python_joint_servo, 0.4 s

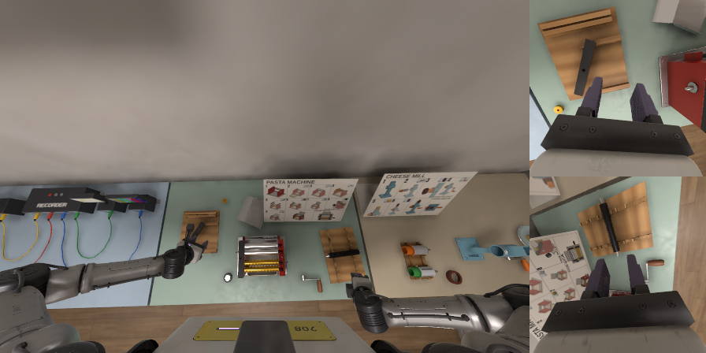R joints 18 68 -111 130 -16 -80 14, 88 -351 1105, 28 -27 -92, -96 -2 -29, 30. L joints 22 62 -97 116 -10 -46 -100, 224 287 1048, 38 -13 -92, -34 -94 -1, 46. Torso joints 752. Base. Head 0 69. Camera 216 0 1875, 36 0 -93, 0 -100 0
right.servo_j([0.309, 1.188, -1.931, 2.276, -0.275, -1.401, 0.252])
right.gripper.move(0.030)
left.servo_j([0.379, 1.086, -1.689, 2.019, -0.170, -0.809, -1.738])
left.gripper.move(0.046)
torso.move(0.752)
base.move(0.000, 0.000, 0.000)
head.move(0.002, 1.200)

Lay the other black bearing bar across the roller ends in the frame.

left.servo_j([0.448, 1.136, -1.722, 1.785, -0.157, -0.453, -1.848])
head.move(0.005, 1.200)
